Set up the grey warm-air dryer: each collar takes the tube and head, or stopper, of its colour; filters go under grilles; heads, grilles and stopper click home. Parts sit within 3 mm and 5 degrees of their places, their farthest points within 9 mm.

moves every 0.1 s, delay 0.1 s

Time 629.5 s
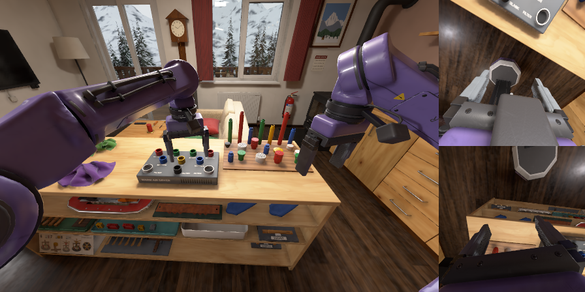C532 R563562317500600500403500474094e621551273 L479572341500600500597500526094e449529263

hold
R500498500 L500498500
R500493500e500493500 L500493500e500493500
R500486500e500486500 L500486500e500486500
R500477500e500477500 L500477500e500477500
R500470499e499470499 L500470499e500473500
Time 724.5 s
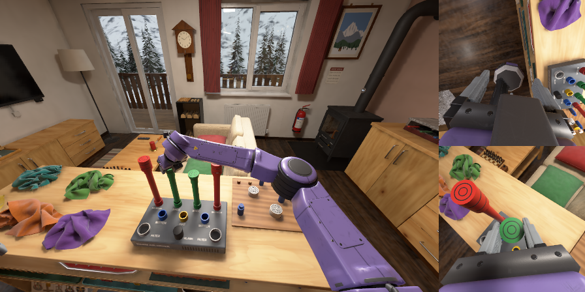C532 R448606367459580544573500568045e551572318 L369600275500600500548500588094e370584201

R501508499
R501508499
R501508500
R500508500
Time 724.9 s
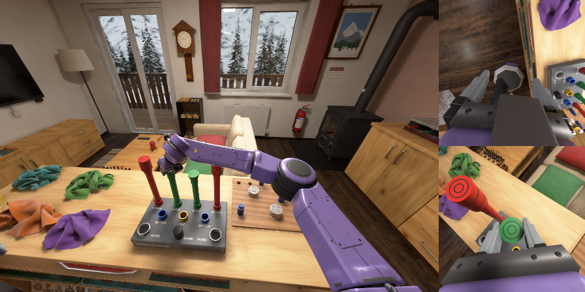C532 R448609366459580544573500568045e551573318 L369600275500600500548500588094e370584201

R500507500
R500507500
R500507500
R501508500
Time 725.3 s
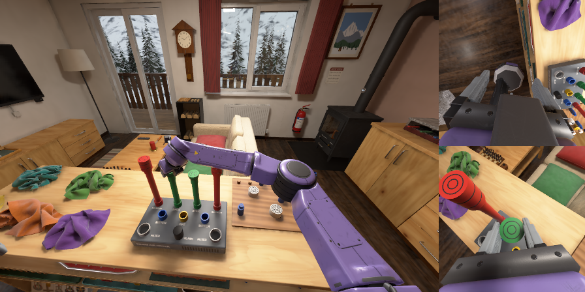C532 R448611366459580544573500568045e551574318 L369600275500600500548500588094e370584201

R501508500
R501508500
R500508500
R500508501499500500500
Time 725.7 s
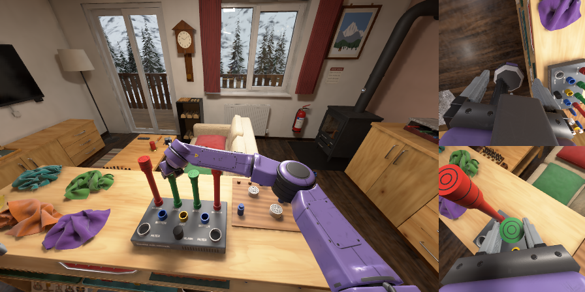C532 R448614366459580544573500568045e551576318 L369600275500600500548500588094e370584201

hold
R500505501
R500503500
R500501500500500500500
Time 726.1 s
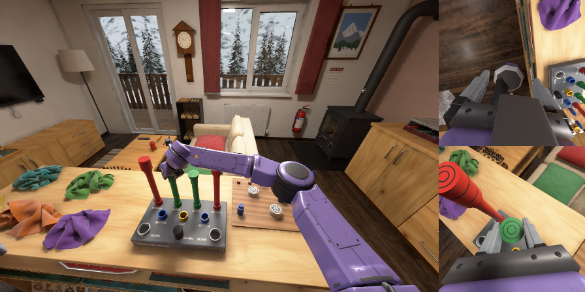C532 R448614367459580544573500568045e551576319 L369600276500600500548500588094e370584202

R500499500
hold
hold
hold
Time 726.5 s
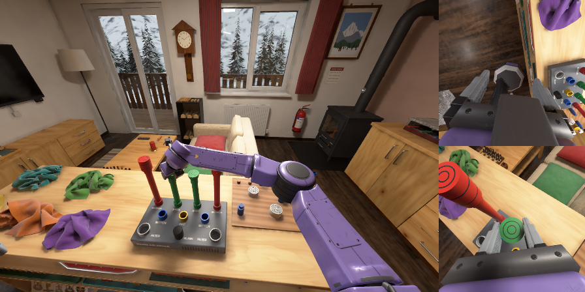C532 R448614366459580544573500568045e551576318 L369600275500600500548500588094e370584201

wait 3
R500499500
hold
hold
R500499500500500500530
hold
hold
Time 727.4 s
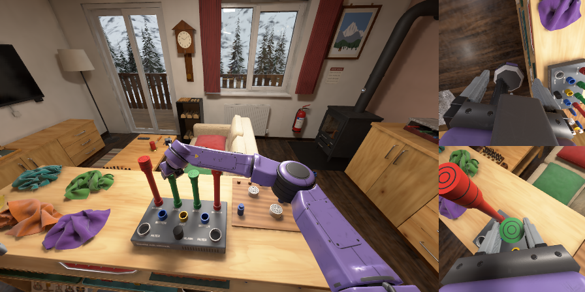C532 R448614366459580544573500568047e551576318 L369600275500600500548500588094e370584201

hold
R502495498
R505487495
R509478491
R514472486
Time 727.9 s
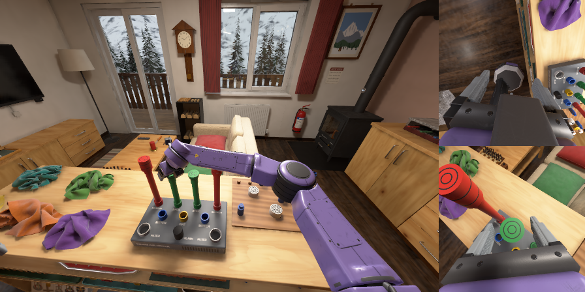C532 R448613366459580544573500569075e552575318 L369600275500600500548500588094e370584201

R522472479
R534478470
R545487463
R555495458
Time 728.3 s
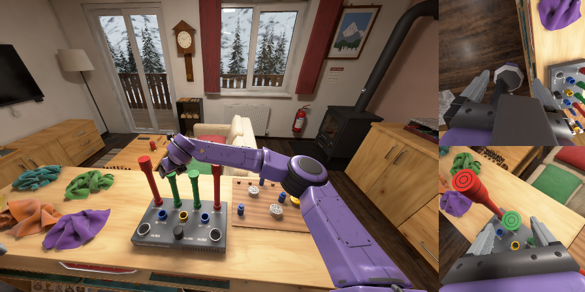C532 R454605361458579544573500568075e559571318 L369600275500600500548500588094e371584201

R561502458
R566508459
R569512465e571510481
R572515472499499499500e572514475
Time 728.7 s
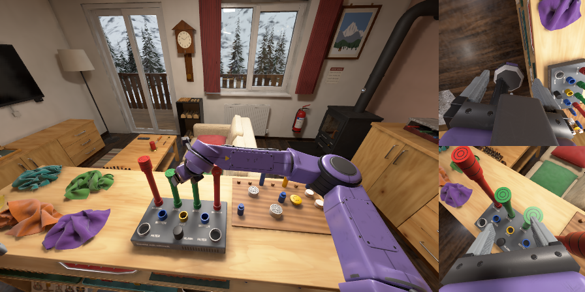C532 R471604349458579545573500568075e577569316 L369600275500600500548500588094e370584201

R574517481e573516468
R575519490499498499500e572518461
R575520500e569519455
R575521508500498499500
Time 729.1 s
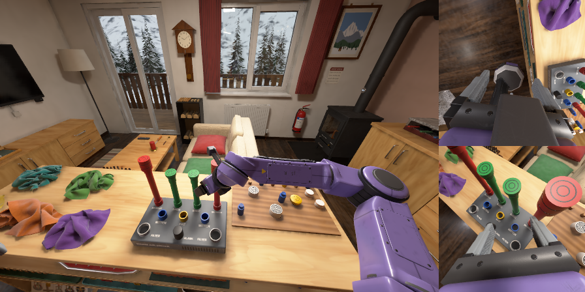C532 R492608342458579544572500569075e599574308 L369600275500600500548500588094e370584201

R574522515500498499500
R573523520
R571524523500498500500
R570524525
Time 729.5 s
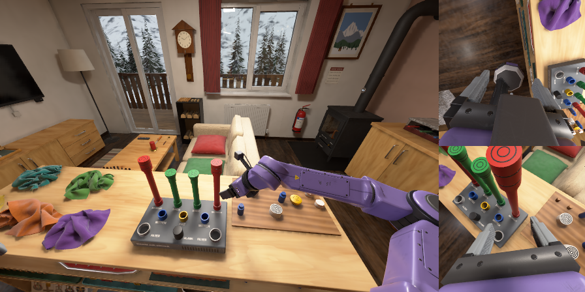C532 R515615345457580543571500571075e617579293 L369600275500600500548500588094e370584201

R570525526
R570526526
R570527526500500499500
R569529526
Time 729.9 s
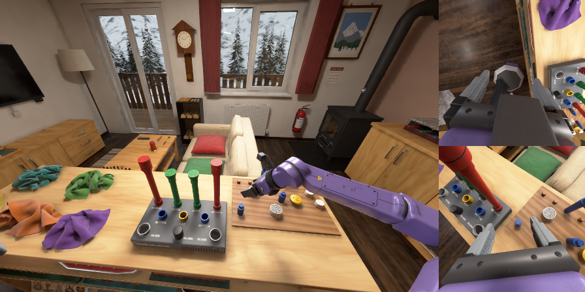C532 R535622353456579542570500572075e626582279 L369600275500600500548500588094e370584201

R568530526
R567532526500501500500
R567535525500502500500
R566537523500503500500
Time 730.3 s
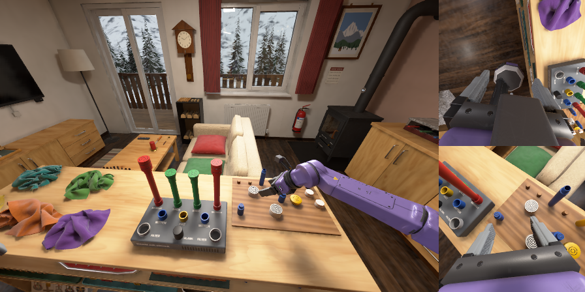C532 R553630360457580542569500572075e629583270 L369600275500600500548500588094e370584201

R566539522
R565540522500504499500
R564541522500504499500
R564542521500504499500
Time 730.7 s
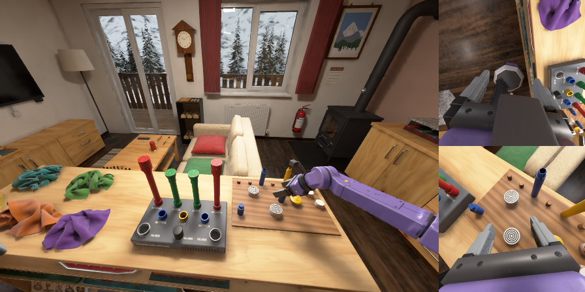C532 R573641368457580543571500570075e630584268 L369600275500600500548500588094e370584201

R561541520500504500500
R557538518500504500500
R548531516
R538524512501503499500
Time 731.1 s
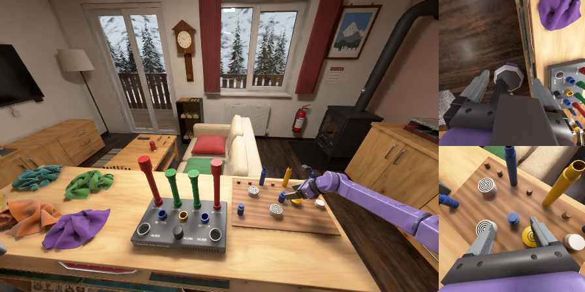C532 R594655375459580544574501567075e629585271 L369600275500600500548500588094e370584201

R525516509501502499500
R515509505
hold
hold
